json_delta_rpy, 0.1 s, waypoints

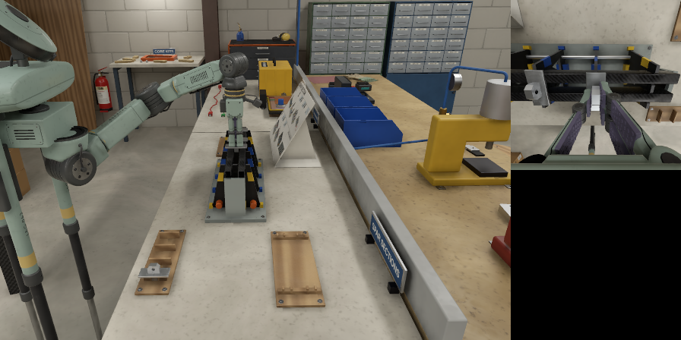R 728 112 203, 0 0 -100, 0 -100 0, 11. Base. Camera 784 -1103 643, 1 91 -41, 100 -1 -1

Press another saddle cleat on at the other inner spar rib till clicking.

{"arm": {"position": {"x": -0.1, "y": -0.5, "z": -8.2}, "rotation": {"roll": 0.0, "pitch": 0.0, "yaw": -0.3}, "grip": 0.00}, "base": {"forward": 0.1, "left": -0.1, "turn_left": 0.0}}
